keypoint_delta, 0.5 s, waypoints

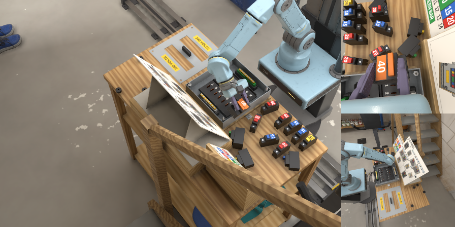R 177 1466 959, 38 70 -61, -76 -13 -63, 43. Base. Camera 1613, -5 84 54, 100 6 0

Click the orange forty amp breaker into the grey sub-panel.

R438573580530427462540442478 B500500500
